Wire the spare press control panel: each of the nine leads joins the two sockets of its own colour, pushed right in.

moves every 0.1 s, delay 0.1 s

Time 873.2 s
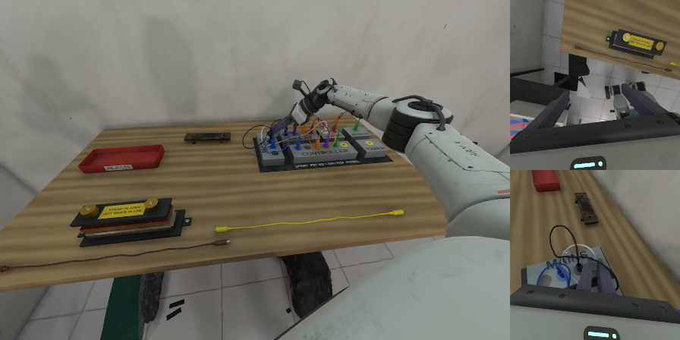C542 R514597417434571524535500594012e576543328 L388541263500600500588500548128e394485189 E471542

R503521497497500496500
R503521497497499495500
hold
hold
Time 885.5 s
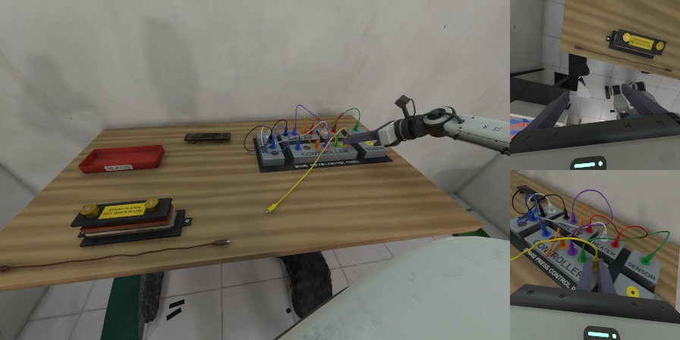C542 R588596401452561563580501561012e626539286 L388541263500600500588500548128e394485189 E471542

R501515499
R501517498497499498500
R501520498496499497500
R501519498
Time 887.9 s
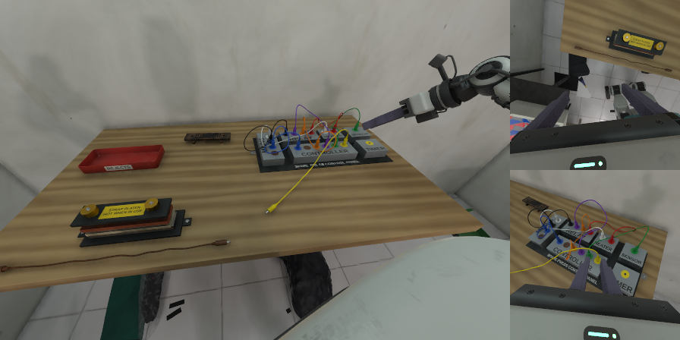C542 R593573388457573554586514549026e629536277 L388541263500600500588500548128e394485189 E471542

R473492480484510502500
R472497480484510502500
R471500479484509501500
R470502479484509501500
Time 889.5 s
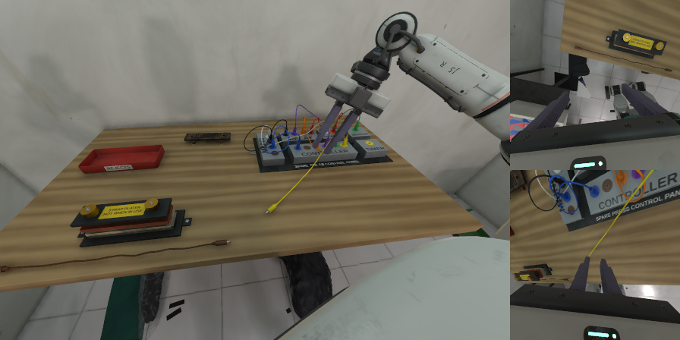C542 R543573351465593489590530468026e613538305 L388541263500600500588500548128e394485189 E471542

R471502479485509501500
R471505479484509502500
R472507480484509502500
R473509481484509502500
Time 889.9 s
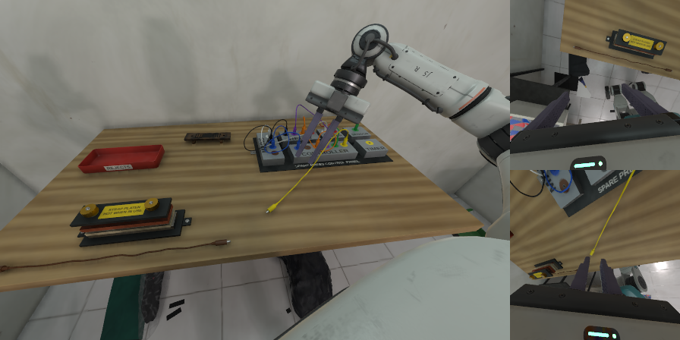C542 R530574342461587472584522450026e608539310 L388541263500600500588500548128e394485189 E471542

R473513481484509502500
R475518482485509501500
R478523484485508501500
R480531486486508502500
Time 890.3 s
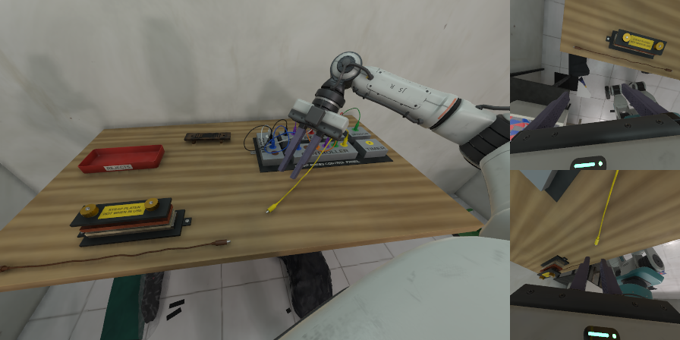C542 R519581334455579458575509435026e605542312 L388541263500600500588500548128e394485189 E471542

R483536488489507502500
R488534491493504501500
R493527495
R496515498
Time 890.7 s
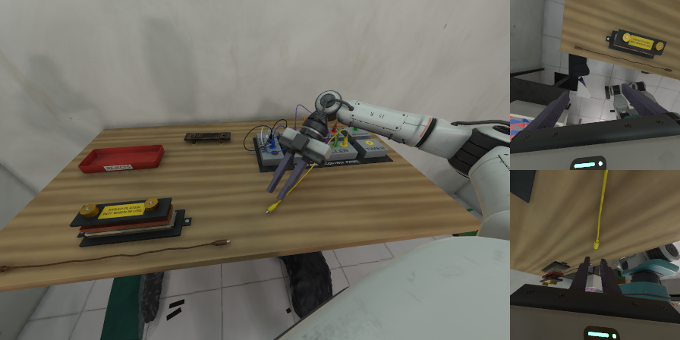C542 R512596329450571450570500428026e603547313 L388541263500600500588500548128e394485189 E471542

hold
hold
R501500500
R501502500
R500512500
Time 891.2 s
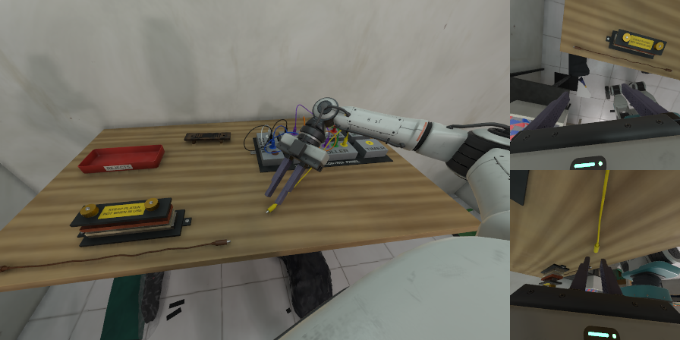C542 R512598328449571451570500428026e603549313 L388541263500600500588500548128e394485189 E471542

R500521501
R500522501
R500518500
R500511499
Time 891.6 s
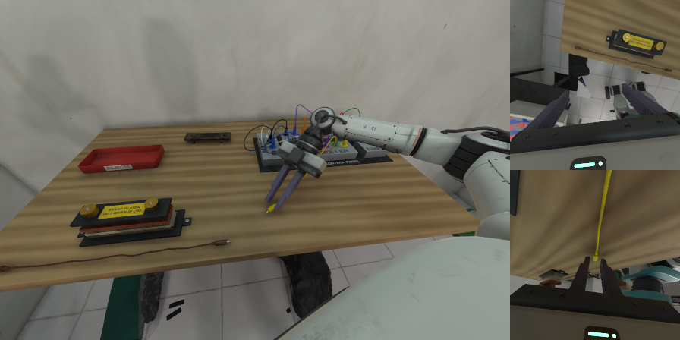C542 R512605329449571451570500428026e603551313 L388541263500600500588500548128e394485189 E471542

hold
R500502501500501500500
R500502501500501500474
hold
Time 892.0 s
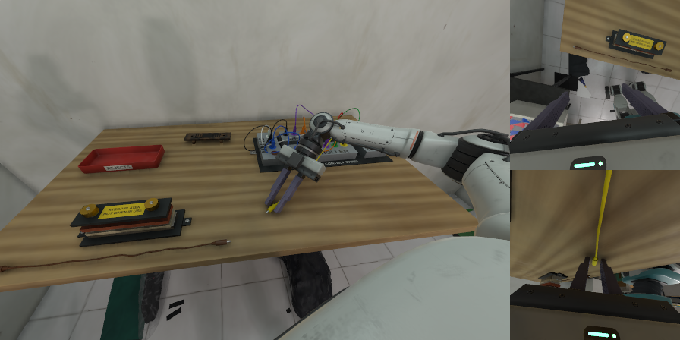C542 R512608329449571451570500428026e602551313 L388541263500600500588500548128e394485189 E471542

hold
hold
R499502500
hold
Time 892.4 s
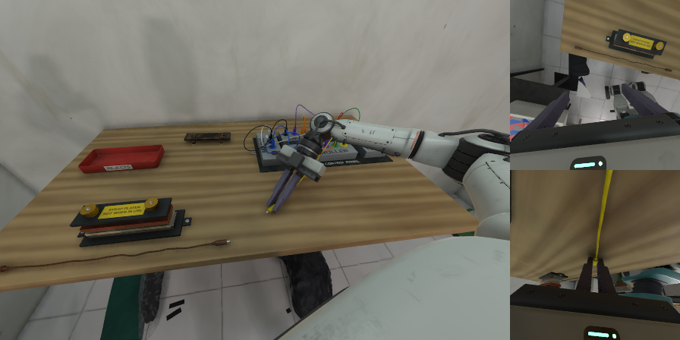C542 R512608329449570451569500428012e603551313 L388541263500600500588500548128e393485189 E471542

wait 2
R502491502
R506479505501499499500
R512467509504498498500
R519462512508497496500e506482498
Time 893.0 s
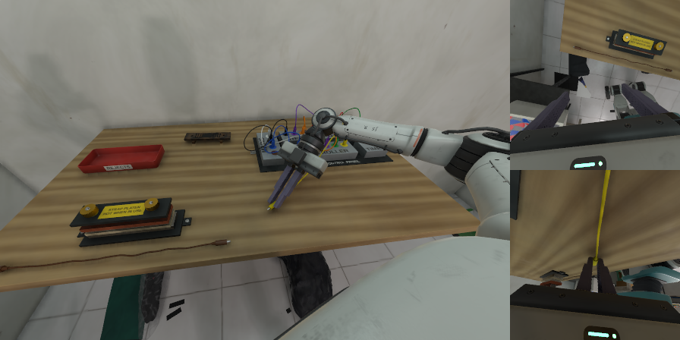C542 R513603330450571451570500428012e603550313 L388541263500600500588500548128e394485189 E471542

R526466516512495495500
R532474520514494493500
R535482522515494493500
R538488523516493493500
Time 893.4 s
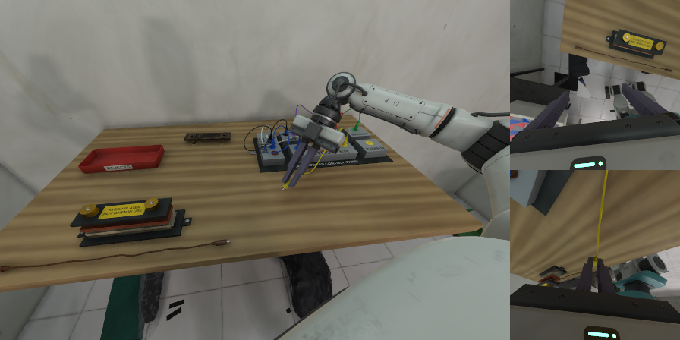C542 R524589337458582461575507434012e606543311 L388541263500600500588500548128e394485189 E471542

R539493523516493492500
R539496524516494492500
R539497524515494493500
R539498524515494493500
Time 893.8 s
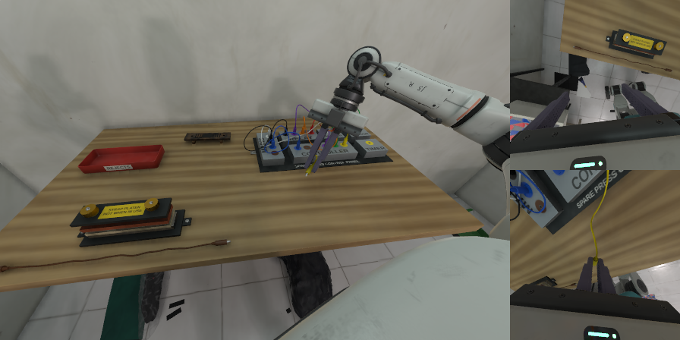C542 R541585347471593479582513444012e610540307 L388541263500600500588500548128e394485189 E471542

R539498524516494492500
R539497524516494492500
R539497525516494493500
R539498524516493493500
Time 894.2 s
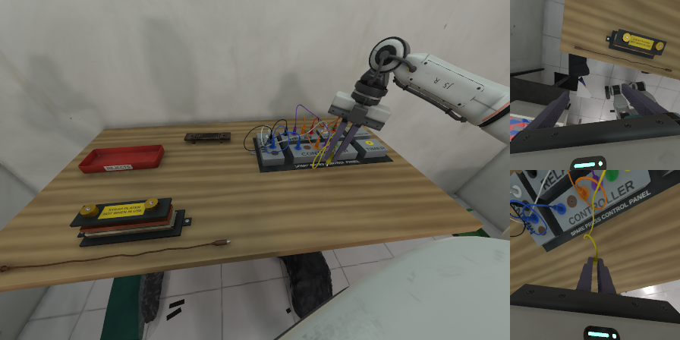C542 R559584358482598500588516455012e616538302 L388541263500600500588500548128e394485189 E471542

R539498524516493492500
R539497524516494493500
R539497524516494493500
R539498524516494493500
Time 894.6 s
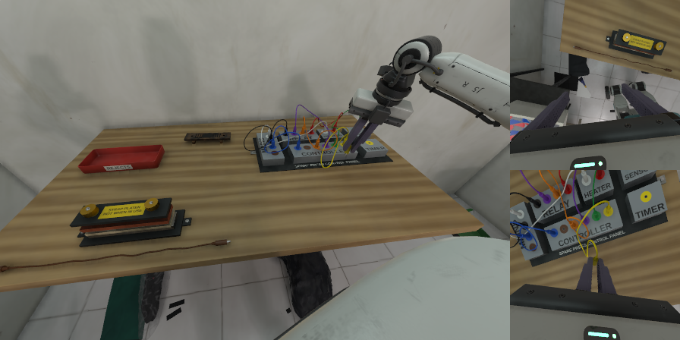C542 R576583369492597523594515469012e622537293 L388541263500600500588500548128e394485189 E471542

R539498525516494493500
R540497525516494493500e511499478
R539498525516494493500
R538499526516494493500
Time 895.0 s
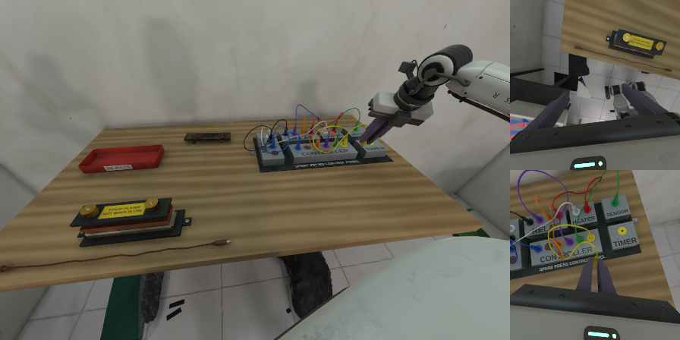C542 R593582380499589545598511481012e627535283 L388541263500600500588500548128e394485189 E471542

R537502529516494492500
R535504532516494493500
R528511535513496495500
R520518535509497497500
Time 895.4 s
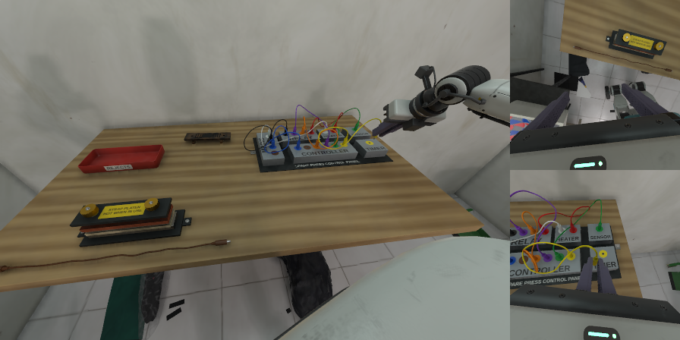C542 R610582393502576565600503493012e629534277 L388541263500600500588500548128e394485189 E471542

R510522525504499498500
R504520513
R501512504
hold
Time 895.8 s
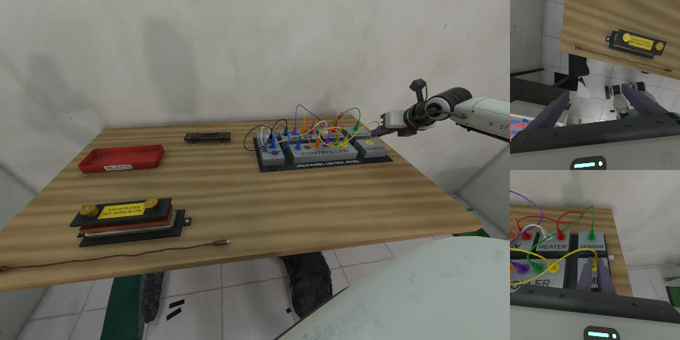C542 R616591404503571571600500495012e627535282 L388541263500600500588500548128e394485189 E471542

R499501500
hold
hold
hold
R500503501
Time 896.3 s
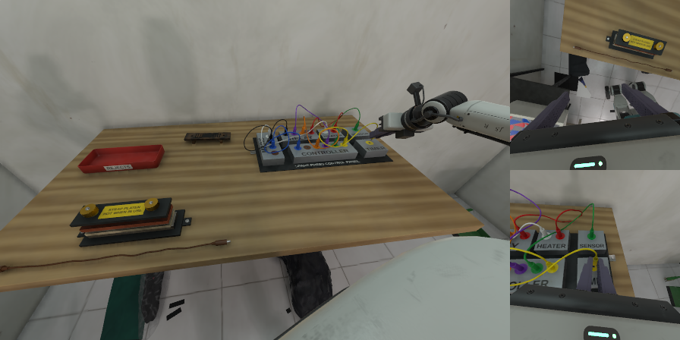C542 R616592404503571571600500495012e627535283 L388541263500600500588500548128e394485189 E471542

R500506501
R499508501
R499508500
R500508499
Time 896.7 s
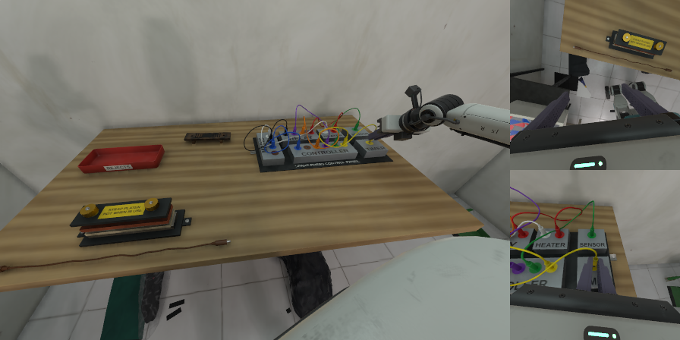C542 R615595404503571571600501495012e627535283 L388541263500600500588500548128e394485189 E471542

R500508499499500500500
R501511499497500500500
R501515499
R501518498496500499500
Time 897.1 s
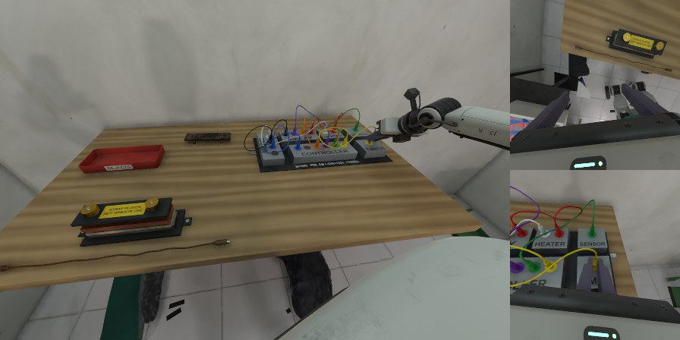C542 R616595405503570571600501495012e627535284 L388541263500600500588500548128e394485190 E471542

R501521498
R501521498495500500500
R501522498494500500500
R501521498
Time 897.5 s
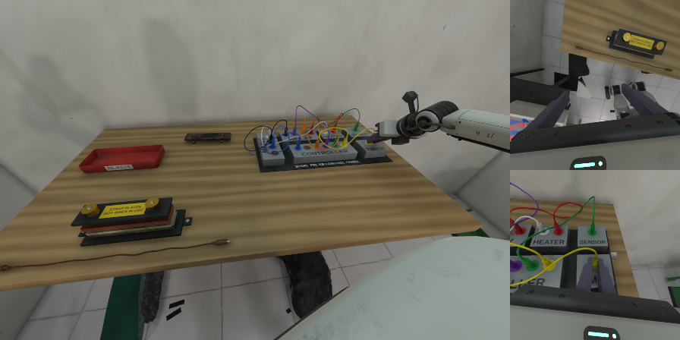C542 R616597405503570571600501495012e627536285 L388541263500600500588500548128e394485190 E471542

hold
hold
R501511499497500500500
R500502500499500500510
R500500501500500501500
